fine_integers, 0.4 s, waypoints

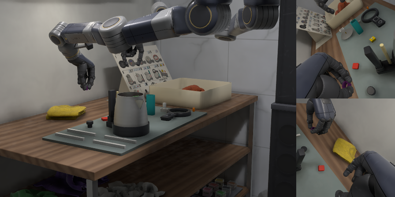R 589 -137 251, -1 1 -100, 92 39 0, 19, tips 15 23 125, 15 71 125, 6 44 74, -10 40 66, -21 39 59. L 665 63 174, 0 -1 -100, -6 100 -1, 8, tips 15 -35 124, 21 -55 124, 4 -60 125, -12 -53 121, -27 -55 109. Base. Camera -445 1311 456, 54 -82 -20, -83 -55 -1
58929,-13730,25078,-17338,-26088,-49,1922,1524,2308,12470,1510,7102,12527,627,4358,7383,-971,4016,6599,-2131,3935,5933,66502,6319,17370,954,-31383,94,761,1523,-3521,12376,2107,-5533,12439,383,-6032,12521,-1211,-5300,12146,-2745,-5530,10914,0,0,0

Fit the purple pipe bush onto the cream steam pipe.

58939,-13728,25072,-17340,-26089,-49,1932,1530,2311,12474,1501,7016,12520,663,4326,7348,-973,4020,6615,-2072,3901,5961,59588,3289,18570,-5842,-30809,118,0,1423,-4221,12176,2089,-5358,12381,395,-5439,12323,-1211,-5293,12147,-2737,-5526,10916,-1,1,2
